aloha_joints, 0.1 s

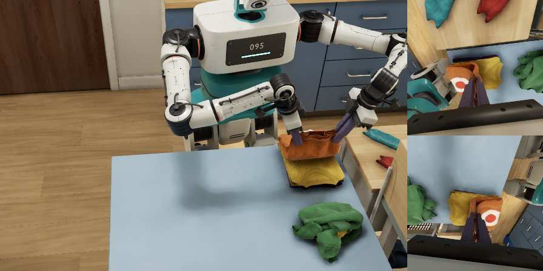R joints 78 16 -71 103 87 -87 7, 380 70 961, -6 36 -93, -97 18 14, 8. L joints 85 56 -77 105 110 -92 -48, 402 196 961, -19 -31 -93, 97 -18 -14, 8. Torso joints 346. Base. Camera 1442 -594 2037, -71 23 -66, 30 96 2
[1.477, 0.971, -1.349, 1.829, 1.912, -1.604, -0.845, 0.06, 1.359, 0.273, -1.238, 1.802, 1.526, -1.520, 0.123, 0.06, 0.346, 0.000, 0.000, 0.000]

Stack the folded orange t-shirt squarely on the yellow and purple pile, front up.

[1.468, 0.955, -1.354, 1.801, 1.901, -1.601, -0.860, 0.06, 1.350, 0.276, -1.241, 1.776, 1.523, -1.515, 0.093, 0.03, 0.346, 0.000, 0.000, 0.000]
